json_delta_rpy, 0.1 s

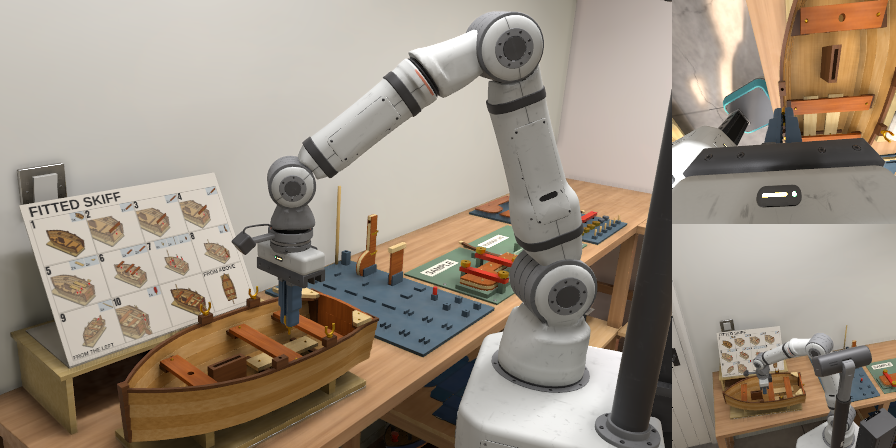R 447 209 227, 0 0 -100, 92 -40 0, 4. Camera 46 1097 698, 33 -89 -30, -93 -36 4

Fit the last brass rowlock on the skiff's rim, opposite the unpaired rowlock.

{"arm": {"position": {"x": 1.0, "y": 2.6, "z": -7.1}, "grip": 0.00}}
